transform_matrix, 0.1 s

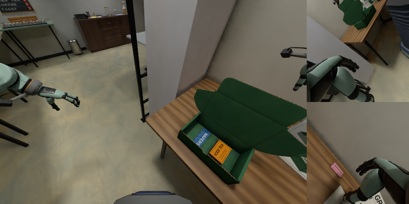R 512 -558 1037, -21 -12 -97, 53 -85 -1, 59, tips 13 4 105, 18 75 106, 3 75 105. L 510 403 910, 0 0 -100, -30 95 0, 69, tips 13 2 104, 17 -80 105, 3 -80 105. Base. Head 0 34. Camera 201 0 1278, 68 0 -74, 0 -100 0
right matrix: 0.820 0.532 -0.212 0.512 0.518 -0.847 -0.121 -0.558 -0.244 -0.010 -0.970 1.037; gripper: 0.059; thumb: 0.013 0.004 0.105; index: 0.018 0.075 0.106; middle: 0.003 0.075 0.105
left matrix: -0.953 -0.302 0.000 0.510 -0.302 0.953 0.002 0.403 0.000 0.002 -1.000 0.910; gripper: 0.069; thumb: 0.013 0.002 0.104; index: 0.017 -0.080 0.105; middle: 0.003 -0.080 0.105
base: 0.000 0.000 0.000
head: -0.002 0.595

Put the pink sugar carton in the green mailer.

right matrix: 0.813 0.547 -0.202 0.527 0.530 -0.837 -0.133 -0.585 -0.242 0.001 -0.970 0.998; gripper: 0.062; thumb: 0.013 0.002 0.105; index: 0.018 0.077 0.106; middle: 0.003 0.077 0.105
left matrix: -0.953 -0.302 0.000 0.510 -0.302 0.953 0.001 0.402 0.000 0.001 -1.000 0.910; thumb: 0.013 0.001 0.104
base: 0.000 0.000 0.001
